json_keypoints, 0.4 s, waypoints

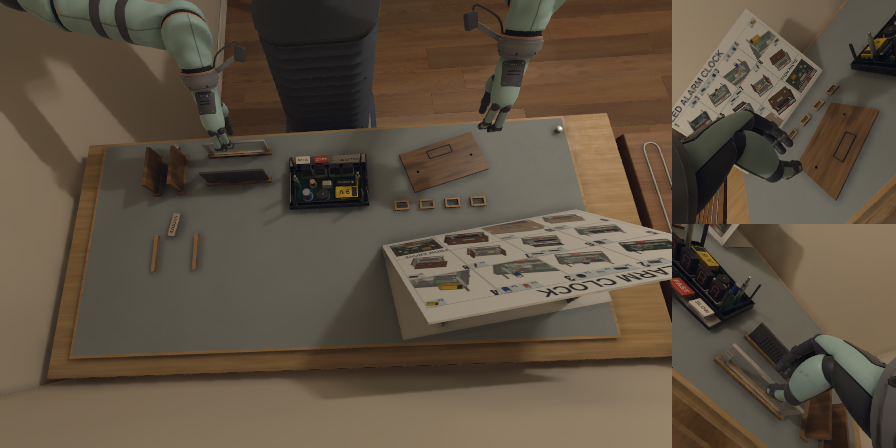R 443 -195 86, 0 -1 -100, 100 0 0, 19, tips 13 24 105, 17 55 105, 3 55 106. L 466 322 135, 0 0 -100, -100 8 0, 21, tips 13 -23 105, 18 -56 106, 3 -56 105. Base. Camera 813 46 682, -27 -3 -96, 5 100 -5
{"right": {"points": [442.8, -194.7, 205.5, 423.2, -195.3, 85.5, 462.1, -195.3, 85.5], "thumb": [12.8, 23.8, 104.7], "index": [17.5, 55.3, 105.4], "middle": [3.3, 55.2, 105.6]}, "left": {"points": [465.9, 322.2, 255.1, 445.7, 323.4, 135.1, 486.1, 320.0, 135.1], "thumb": [12.7, -22.8, 104.5], "index": [18.1, -56.1, 105.8], "middle": [3.2, -55.8, 104.9]}, "base": [0.0, 0.0, 0.000]}

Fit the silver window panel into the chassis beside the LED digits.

{"right": {"points": [443.4, -194.7, 185.7, 423.7, -195.3, 65.7, 463.0, -195.3, 65.7], "thumb": [12.3, 23.2, 105.2], "index": [17.4, 55.4, 105.5], "middle": [3.3, 55.4, 105.6]}, "left": {"points": [465.9, 322.1, 255.1, 445.7, 323.3, 135.1, 486.1, 319.9, 135.1], "thumb": [12.9, -22.9, 104.5], "index": [17.8, -56.8, 105.7], "middle": [3.1, -55.9, 104.8]}, "base": [0.1, 0.0, 0.000]}
